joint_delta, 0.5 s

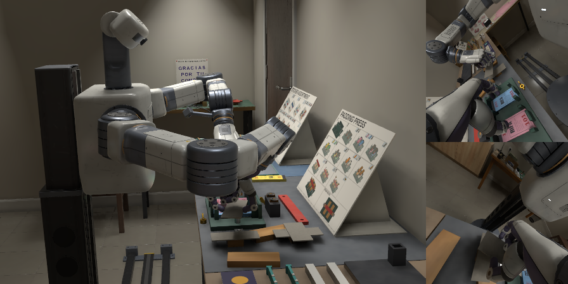R joints 86 57 -88 119 124 -98 -102, 337 -219 882, 0 0 -100, -97 25 0, 27, tips 16 18 107, 16 77 108, 6 43 67, -10 41 59, -21 40 53. L joints 98 43 -92 135 92 -51 5, 332 16 925, 3 -1 -100, -3 100 -1, 59, tips 15 -10 124, 24 -83 125, 6 -83 126, -10 -40 65, -22 -39 59. Torso joints 590. Base. Camera 212 -1449 1328, 6 98 -21, 100 -7 -3

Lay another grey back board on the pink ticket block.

R536454508524534658749485t500504499i501494499m500501498r500501498l500501499 L489773511509679436197499t500501500i500499500m500500500r500500501l500500500 T501 B500500500
